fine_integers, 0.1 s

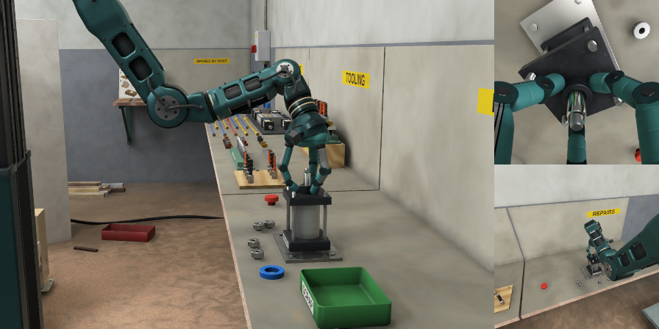R 542 -123 141, 0 0 -100, -45 89 0, 29, tips 0 -23 152, 20 12 152, -20 11 152. Base. Camera 192 -1298 433, 18 96 -20, 98 -18 -1
54223,-12258,14142,7334,-30527,-60,2934,0,-2274,15206,2016,1164,15218,-1982,1144,15217,0,0,0

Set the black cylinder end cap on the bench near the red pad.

54225,-12259,14142,7333,-30527,-61,1103,0,-1132,14739,596,323,14507,-566,306,14504,5,0,-3
